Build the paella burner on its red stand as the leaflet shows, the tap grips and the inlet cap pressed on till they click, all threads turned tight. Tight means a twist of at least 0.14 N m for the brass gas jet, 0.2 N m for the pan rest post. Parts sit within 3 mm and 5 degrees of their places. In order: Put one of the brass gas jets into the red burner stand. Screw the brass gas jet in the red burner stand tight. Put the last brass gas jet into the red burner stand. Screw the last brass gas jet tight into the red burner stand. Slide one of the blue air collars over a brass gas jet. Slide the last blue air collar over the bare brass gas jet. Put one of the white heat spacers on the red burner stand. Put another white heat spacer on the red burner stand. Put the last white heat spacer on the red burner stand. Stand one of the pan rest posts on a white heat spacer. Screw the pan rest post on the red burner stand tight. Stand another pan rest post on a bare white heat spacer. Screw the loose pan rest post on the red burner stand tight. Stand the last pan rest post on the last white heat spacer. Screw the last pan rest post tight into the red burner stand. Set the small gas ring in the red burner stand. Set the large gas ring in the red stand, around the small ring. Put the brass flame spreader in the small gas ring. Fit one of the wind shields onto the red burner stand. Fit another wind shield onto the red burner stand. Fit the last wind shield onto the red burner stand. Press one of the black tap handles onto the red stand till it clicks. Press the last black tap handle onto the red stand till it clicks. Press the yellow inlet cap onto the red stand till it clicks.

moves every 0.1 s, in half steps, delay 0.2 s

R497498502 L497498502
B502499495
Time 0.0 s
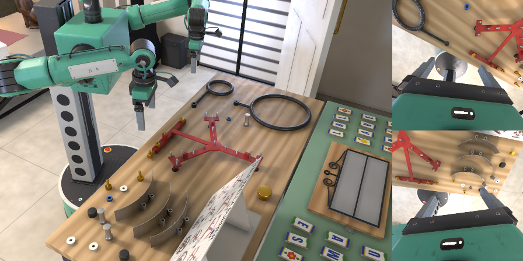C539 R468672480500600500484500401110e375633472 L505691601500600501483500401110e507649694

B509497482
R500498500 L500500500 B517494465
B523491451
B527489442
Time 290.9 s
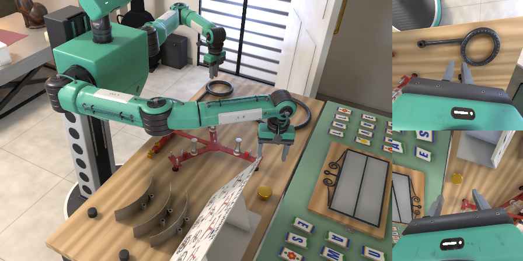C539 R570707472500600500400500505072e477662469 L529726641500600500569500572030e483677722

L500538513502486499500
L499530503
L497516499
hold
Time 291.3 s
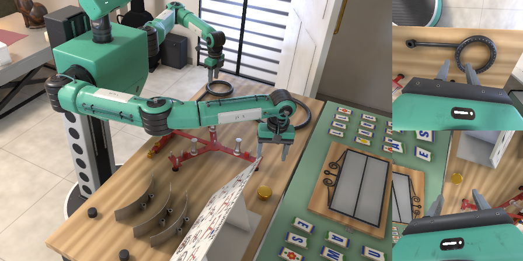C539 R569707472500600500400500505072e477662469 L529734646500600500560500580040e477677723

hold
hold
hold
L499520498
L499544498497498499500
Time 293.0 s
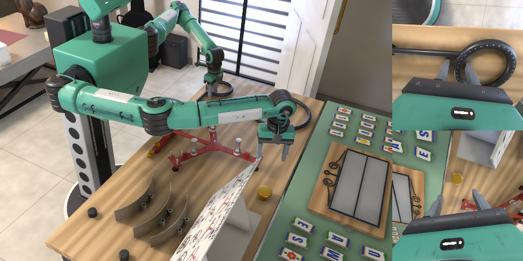C539 R570707472500600500400500505072e477662469 L530754645500600499559501580040e481676722

hold
hold
hold
hold
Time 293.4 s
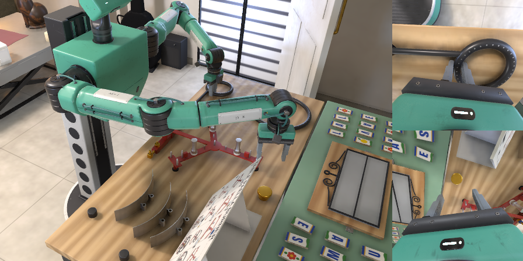C539 R570707472500600500400500505072e477662469 L530754645500600499560501580021e481676722

L497472499
L497444499
L499418498
L498400496502502499500e494510501
L495400482502514499500
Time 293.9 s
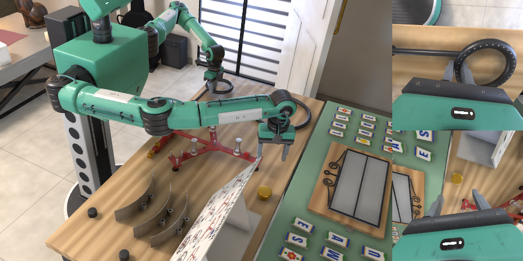C539 R570707472500600500400500505072e477662469 L530747645500600499559501580021e478676723

L493412463502528499500
L490432439502534499500
L487448421500536500500
L485462408500538500500
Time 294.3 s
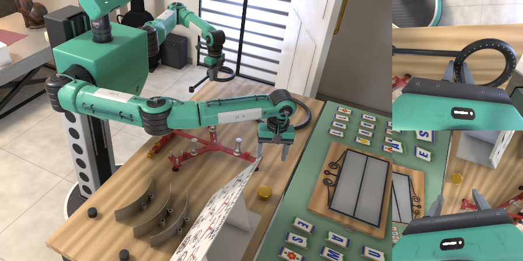C539 R569707472500600500400500505072e477662469 L529729641500600500568500574021e481677722

L484472407500536500500
L484478407500536500500
L483482405500538500500
L483482405500536500500e598480416
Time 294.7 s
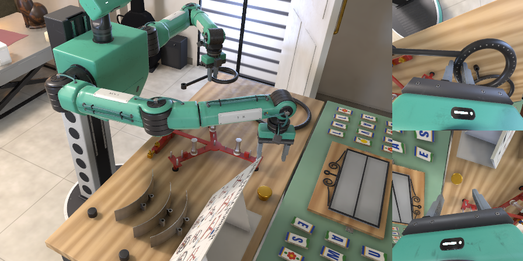C539 R570707472500600500400500505072e477662469 L526720622500600500585500552021e502674712

L483482405499536498500e589474409
L483482405499536498500e582474403
L483482405499536498500e575476396
L484482404499536498500
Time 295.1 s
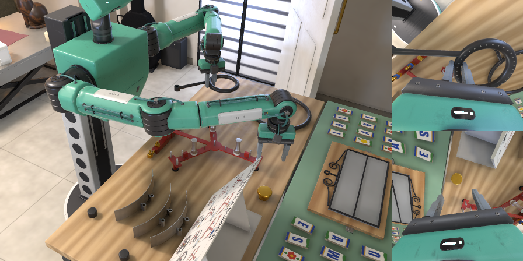C539 R570707472500600500400500505072e477662469 L523717601499600500597501525021e523669694

L485482406499536498500
L484482407500536500500
L483482405500536500500
L483484405499536498500e533486389
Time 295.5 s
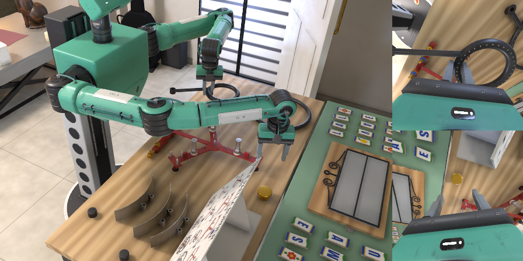C539 R570707472500600500400500505072e477662469 L519714580500600500600500497021e538665671

L483486405499536498500e525484391
L484492404499536498500e520492394
L486504407499536498500e514502399
L487528421499536498500e509514416
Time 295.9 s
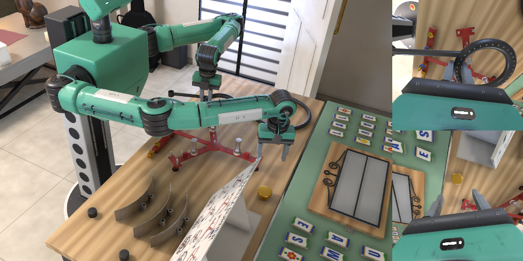C539 R570707472500600500400500505072e477662469 L516711559499600501595501469021e546661647

L489554438499534498500
L494572467499520498500
L498580492
L500566504497500499500
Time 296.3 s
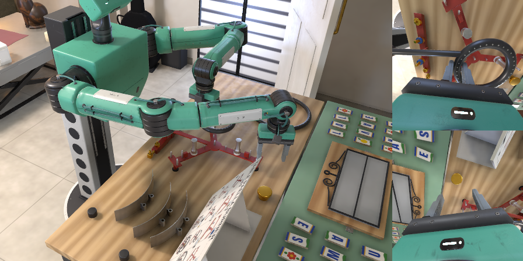C539 R570707472500600500400500505072e477662469 L513718541500600501583501444021e549664627

L500544504
L499520503
hold
hold
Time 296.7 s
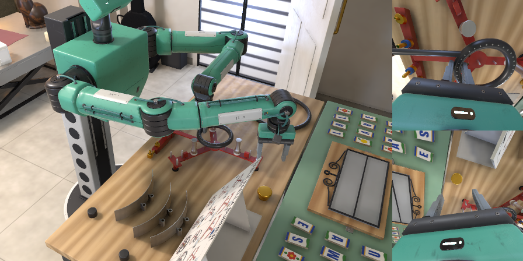C539 R570707472500600500400500505072e476662469 L513733540500600500581500442021e549673626

L500496500
hold
hold
hold
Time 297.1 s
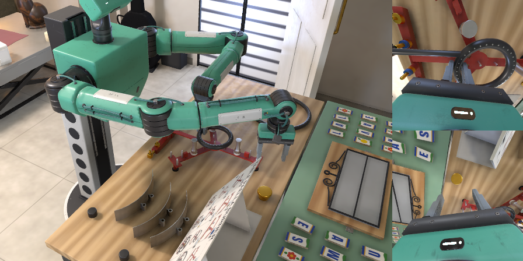C539 R570707472500600500400500505072e476662469 L513734540500600500581500442021e549673626

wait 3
L498498501
L498500501497502499500
L496502502
L498504501
L498506501
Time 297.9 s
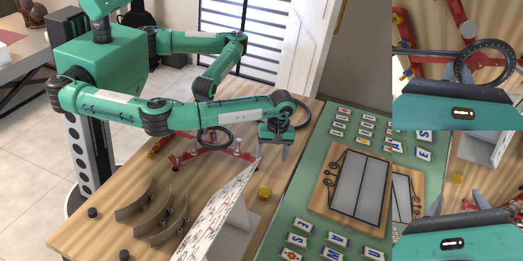C539 R570707472500600500400500505072e476662469 L513734540500600499581500441021e549674627

L497506499
L497504499
L498504501
L498504501
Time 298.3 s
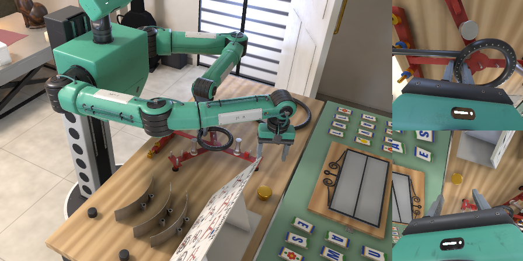C539 R570707472500600500400500505072e476662469 L513736540500600499581500441021e549675627

L498504501
L497500499
L497498499
hold
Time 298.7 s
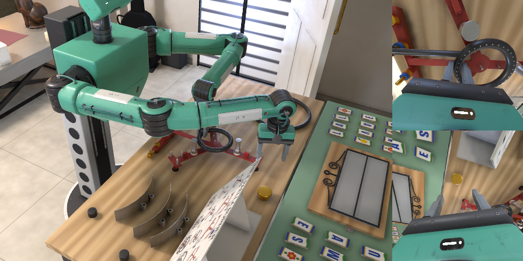C539 R570707472500600500400500505072e476662469 L513738540499600499581500441021e549676627

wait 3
L499500498
L500504500
L498506501
L498504501
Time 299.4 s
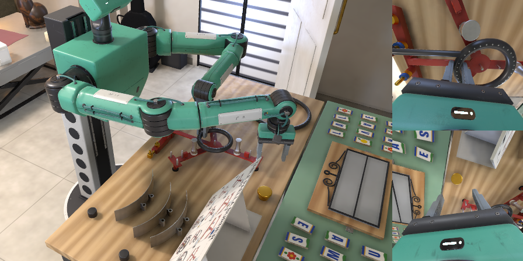C539 R570707472500600500400500505072e476662469 L513739540500600499581500441021e549676627

L497504499
L497506499
L497506499
L498506501
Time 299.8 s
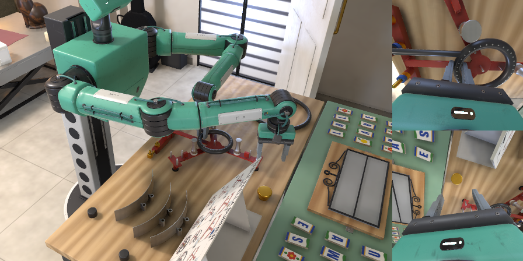C539 R570707472500600500400500505072e476662469 L513740540500600499581500441021e549677627

L498504501
L498502501
hold
hold
